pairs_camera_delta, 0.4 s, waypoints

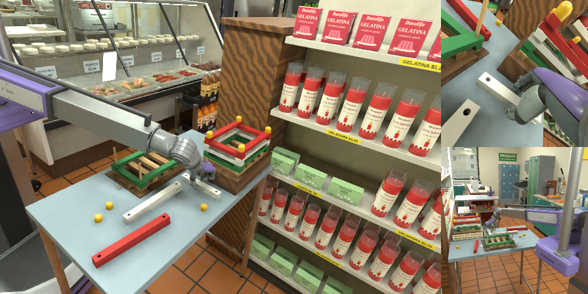R -79 137 995, -9 86 50, 58 -37 73, 33, tips 15 23 122, 24 71 123, 6 71 122, -9 31 78, -18 32 70. Base. Camera 656, 9 -86 -50

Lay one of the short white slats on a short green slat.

grip=-10 thumb thumb_x=+0 thumb_y=+6 thumb_z=-1 index index_x=+0 index_y=-4 index_z=+0 middle middle_x=+0 middle_y=-3 middle_z=+1 ring ring_x=+0 ring_y=+0 ring_z=-1 little little_x=+0 little_y=+0 little_z=+1 | base forward=+0 left=+0 turn_left=+0.0
